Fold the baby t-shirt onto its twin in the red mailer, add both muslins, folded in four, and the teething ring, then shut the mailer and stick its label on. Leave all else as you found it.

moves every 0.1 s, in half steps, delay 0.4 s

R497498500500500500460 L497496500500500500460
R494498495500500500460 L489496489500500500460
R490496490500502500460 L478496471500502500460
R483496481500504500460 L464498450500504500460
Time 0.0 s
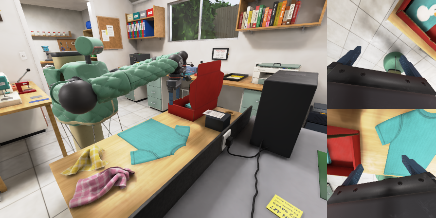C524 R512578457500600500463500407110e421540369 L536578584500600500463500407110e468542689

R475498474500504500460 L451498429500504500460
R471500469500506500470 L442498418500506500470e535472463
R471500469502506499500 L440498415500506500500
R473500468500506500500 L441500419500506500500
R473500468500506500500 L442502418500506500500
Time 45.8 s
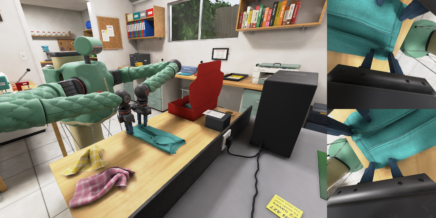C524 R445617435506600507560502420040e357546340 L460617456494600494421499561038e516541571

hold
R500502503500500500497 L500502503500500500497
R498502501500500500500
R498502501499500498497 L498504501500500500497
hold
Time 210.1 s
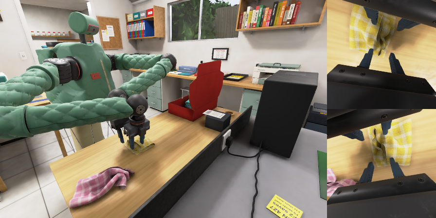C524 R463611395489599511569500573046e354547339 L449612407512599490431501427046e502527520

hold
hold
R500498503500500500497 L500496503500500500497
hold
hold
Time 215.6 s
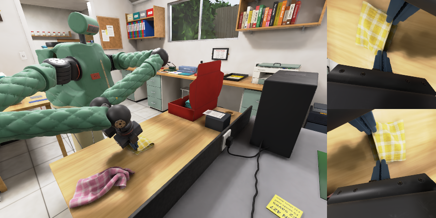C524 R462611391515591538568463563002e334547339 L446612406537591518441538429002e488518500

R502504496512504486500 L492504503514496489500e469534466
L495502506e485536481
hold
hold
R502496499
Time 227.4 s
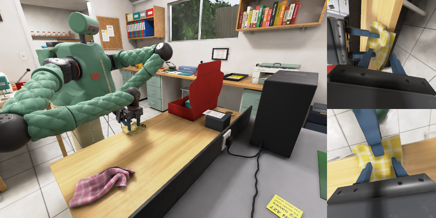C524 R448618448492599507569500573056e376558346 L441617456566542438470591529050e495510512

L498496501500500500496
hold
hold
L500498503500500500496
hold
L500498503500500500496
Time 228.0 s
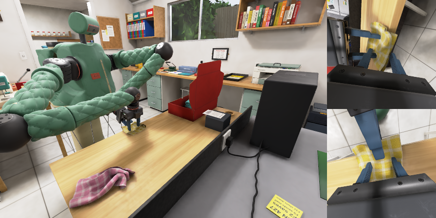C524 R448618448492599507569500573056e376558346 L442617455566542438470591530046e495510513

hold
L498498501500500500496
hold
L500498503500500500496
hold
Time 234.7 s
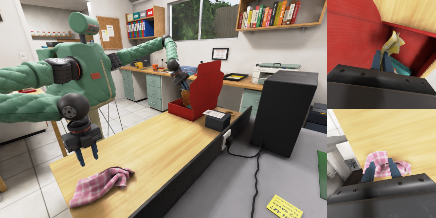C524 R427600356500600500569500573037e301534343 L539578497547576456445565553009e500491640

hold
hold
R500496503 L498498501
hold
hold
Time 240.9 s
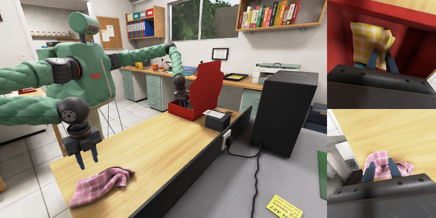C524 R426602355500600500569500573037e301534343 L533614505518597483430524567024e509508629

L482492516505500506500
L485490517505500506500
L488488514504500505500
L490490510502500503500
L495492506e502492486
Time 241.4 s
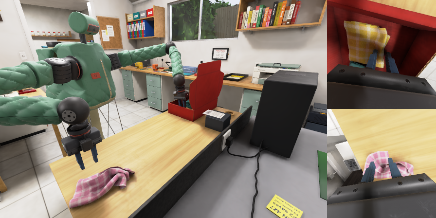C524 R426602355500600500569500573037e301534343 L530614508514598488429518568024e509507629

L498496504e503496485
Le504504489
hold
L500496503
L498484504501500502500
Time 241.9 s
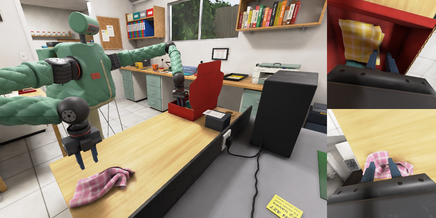C524 R426602355500600500569500573037e301534343 L528612510511599490428514568024e508505631

L495470504
L493450500504500502500
L492436496505500504500e497470487
L489424489504502505500e497462480
L484418479504504505500
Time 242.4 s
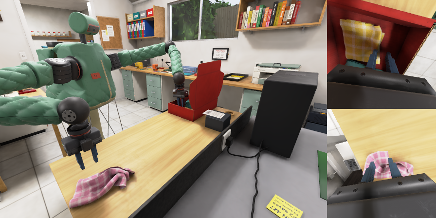C524 R426602355500600500569500573037e301534343 L528610510510599491428514568024e508505631

L476422465504504505500
L471438452505506504500
L467456440505510504500e515476431
L461472432502512503500e516482419
L455480421502514503500e518486408
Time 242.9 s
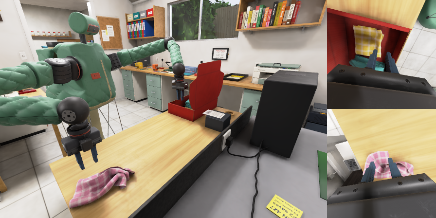C524 R426602355500600500569500573037e301534343 L525592507507600494429509570024e506496630

L449482413502514503500e518492395
L447486407502514503500e517496391
L447490404502514503500e515502388
L450492402502514503500e511504383
L454494404502514503500e507508387
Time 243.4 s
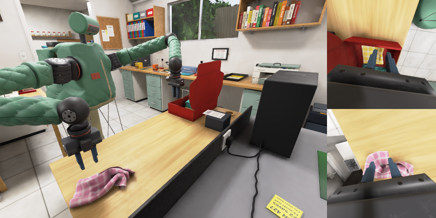C524 R426602355500600500569500573037e301534343 L515583488503600498436504577024e509490613

L457496407500514503500e504514394
L459500410497516502500e504522406
L463502405494518502500e501526403
L465504406492516503500e497528401
L467504404494516505500e496534402
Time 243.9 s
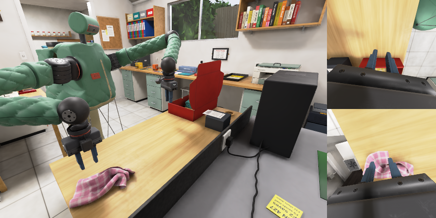C524 R426602355500600500569500573037e301534343 L502582463500600500446500584024e511488586

L469504403494518505500e493536402
L471506403494518502500e490538404
L470508402494516502500e486540403
L471510403494516502500e483542405
L470510405492516503500e480546405
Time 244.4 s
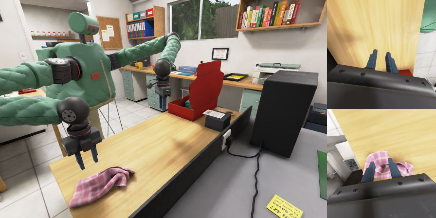C524 R426602355500600500569500573037e301534343 L493583437497600497460502591024e511492563

L471508406492516503500e476544410
L470510407492518503500e472546408
L467510404491518502500e468548406
L466512400491518502500e463552405
L466514400491518502500e458556406
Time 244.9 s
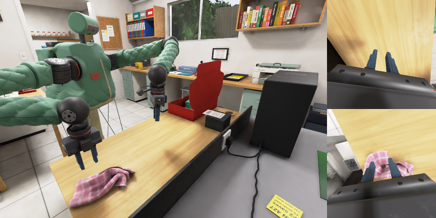C524 R426602355500600500569500573037e301534343 L485586411493599493474505596024e507500540

L467516402491518502500e453556405
L468518406490518503500e451560406
L469520413490518503500e450560415
L472522423491518502500e449558423
L475524438491518502500e453556432
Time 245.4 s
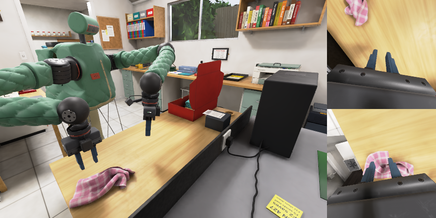C524 R426602355500600500569500573037e301534343 L477591385489599488490511599024e499510518

L477530450493514500500e456552443
L479532463496510498500
L483530475498506497500
L489522486499504498500
L496510495
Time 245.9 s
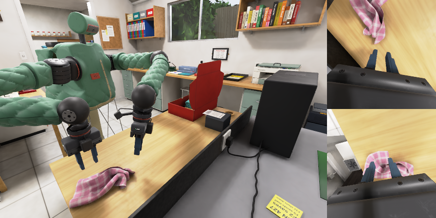C524 R426602355500600500569500573037e301534343 L469597363483597484506518598024e488522500

L498500501
hold
hold
R500506503 L498502501
R500520503 L497508500
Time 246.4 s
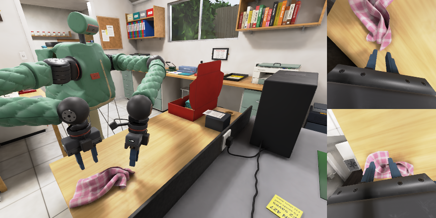C524 R426602355500600500569500573037e301534343 L467604358484597483511519598024e482528493

R501532504 L496516501
R502536503 L496518501
R502536503 L496520501
R500536503 L498520501e485524481
R498530501 L498520501e485522481
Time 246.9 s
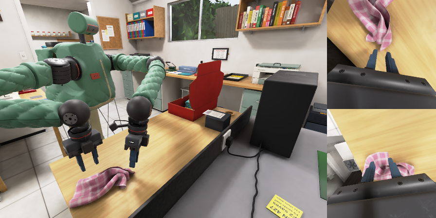C524 R426605355500600500569500573037e301535343 L466605358484597483511519598024e482529493

R498524501 L500518503
R500518503 L498514504
R500514503 L498512504
R500508503 L498506501
L498504501
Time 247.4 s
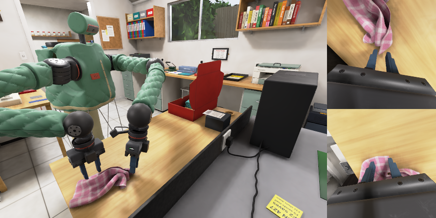C524 R427615355500600500569500573037e303537342 L466612357484597483511519598024e481532492

R500500503
R500500503
hold
hold
hold
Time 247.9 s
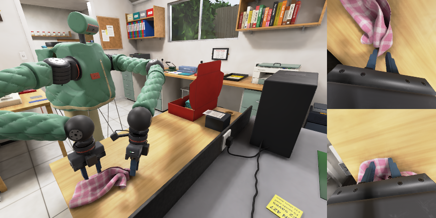C524 R427618355500600500569500573037e304537342 L466615357484597483511519598024e481534492

R500500503500500500497 L500496503499500498497
R500500503500500500508 L500496503499500498496
hold
L498496504500500500497
hold
L500496503500500500497
R500500503500500500497
L498496501500500500497
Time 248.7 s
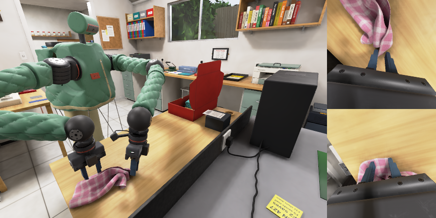C524 R427618355500600500569500573037e304537342 L466615357484597483511519598020e481534492

hold
L498496504498500501497
R500500503500500500497
L500496503500500500497
R500500503500500500497
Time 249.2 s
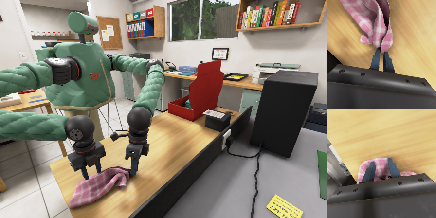C524 R427618355500600500569500573034e304537342 L466615357484597483511519598011e481534492

hold
R497500502500500500497
hold
R500500503500500500497
R500500503
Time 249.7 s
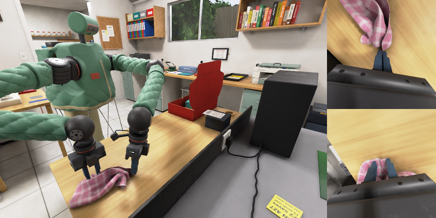C524 R427618355500600500569500573027e304537342 L466615357484597483511519598002e481534492

R500500503500500500497
hold
R498500504499500498497
hold
R498500501500500500497
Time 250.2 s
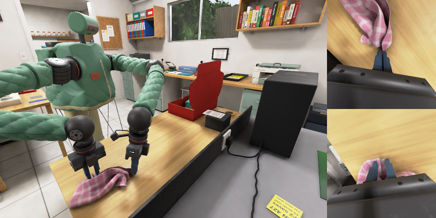C524 R427618355500600500569500573021e304537342 L466615357484597483511519598002e481534492

hold
R500500503500500500497
hold
R498500504500500500497
hold
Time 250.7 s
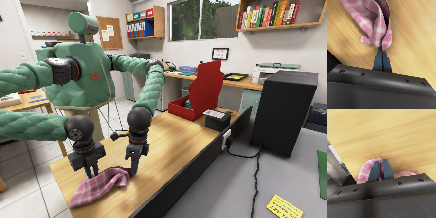C524 R427618355500600500569500573013e304537342 L466615357484597483511519598002e481534492

R500500503500500500497
hold
hold
hold
hold
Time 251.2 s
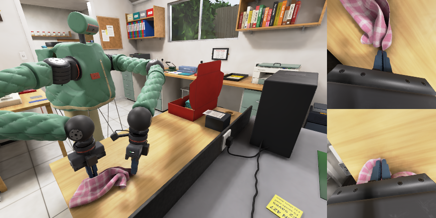C524 R427618355500600500569500573005e304537342 L466615357484597483511519598002e481534492

R498500501500500500508
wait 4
R498492501500498500504 L500488503500500500497
R498482501500494500500 L498476504500498500500
R499468498500490500500 L498462504502496499500
R499458498498488501500e506500498 L499454506502494499504e487482487
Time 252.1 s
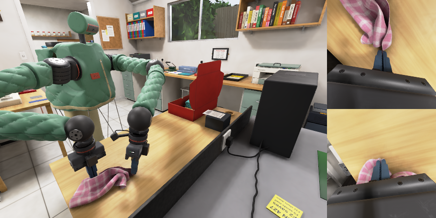C524 R427618355500600500569500573002e304537342 L466615357484597483511519598002e481534492

R498456497500486500500e502496499 L498450507503494500500e483480485
R495456494500484500500 L496450505503492500500
R496456491500480500500 L495454504503490500500
R496458488500474500500 L495454504503486500500
R495460484500470500500 L495456506506484501500
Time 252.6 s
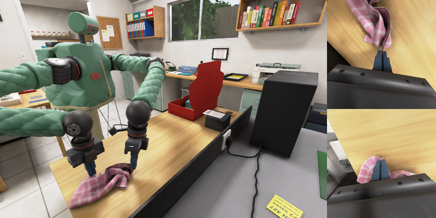C524 R427612354500600500563500578002e303536342 L466607358485597483508518598002e482530492

R491458482500468500500 L492456506506482501500e482480486
R490456477499466498500 L489456506504480499500
R488458474499464498500 L488456507504480499500
R487460473498464501500 L488458507506482501500
R488458471498466501500 L488458507506482501500
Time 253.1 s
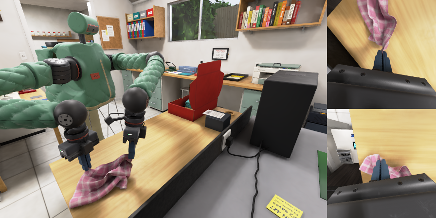C524 R426602351500600500544500590002e300534343 L465596358486598485496514599002e481523493

R488460471500466500500 L488460507506482501500
R488460471500466500500 L486458508504482499500e479480479
R489458473500464500500 L486458508504480499500e478478481
R490460477500466500500 L488458507504480499500e477482480
R490462477500466500500 L489462506506478501500
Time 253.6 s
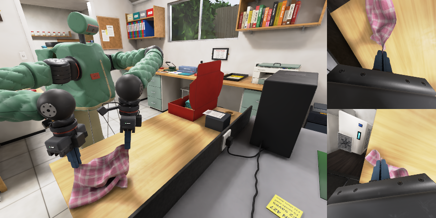C524 R423592343500600500514500599002e297532344 L462586359489599487479510597002e480514493

R492462476498466501500 L489460506504478499500
R493460478500466500500 L489460506504478499500
R491460479500464500500 L489460509504476499500
R491460479500464500500 L488462507504476499500
R493460480500466500500 L488462507504478499500e475484481
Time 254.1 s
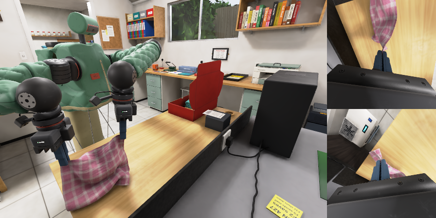C524 R420582336500600500482500598002e294531345 L459576360491599490462506592002e478505492

R493462480500466500500 L488462507504478499500
R493462480499466498500 L489462509504476499500
R493462480498464501500 L488462507504476499500
R494462482498466501500 L488464507504478499500
R496470485500474500500 L489472506503482500500
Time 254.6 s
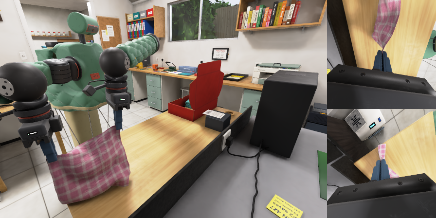C524 R418573330500600501452500588002e294530345 L456566361494600493444503582002e475498492

R496476488500480500500 L494478505502486499500
L495486504
R498492501 L498492504500498500500
hold
hold
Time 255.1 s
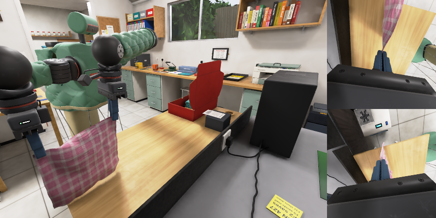C524 R417565324500600500430500571002e294530345 L454558362495600495429500570002e472491492

hold
hold
hold
hold
hold
